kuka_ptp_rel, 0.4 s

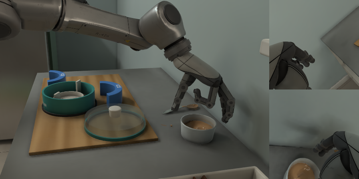R joints 103 40 -113 56 90 -57 72, 886 -281 834, -1 1 -100, 87 -50 -1, 104, tips 9 -9 133, 26 112 135, 7 112 135, -11 43 71. L joints 59 99 -31 129 87 -78 52, 540 389 956, 0 0 -100, -100 0 0, 104, tips 9 10 133, 25 -112 135, 6 -113 135, -11 -113 131. Torso joints 460. Base. Camera 657 -864 1118, 11 93 -36, 99 -11 2

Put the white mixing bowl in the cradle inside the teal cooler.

R: PTP_REL {A1 -1.00, A2 -0.18, A3 -0.18, A4 0.54, A5 -1.04, A6 0.87, A7 1.29}
L: PTP_REL {A1 0.04, A2 -0.06, A3 -0.01, A4 -0.03, A5 -0.02, A6 -0.06, A7 0.00}
